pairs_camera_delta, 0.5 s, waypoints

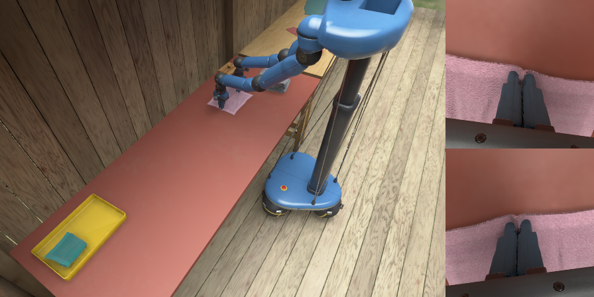R 116 -429 2100, 3 68 73, 83 39 -40, 6. L -8 -290 1975, 3 68 73, -83 -38 40, 6. Base. Camera 2055, -3 -69 -73

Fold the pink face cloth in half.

R: position x=+1 y=-34 z=-34 rotation rx=+1.2 ry=-1.5 rz=+1.4 grip=-6 | L: position x=-1 y=-32 z=-37 rotation rx=+1.7 ry=-1.4 rz=+2.0 grip=+1 | base forward=+0 left=+0 turn_left=+0.0
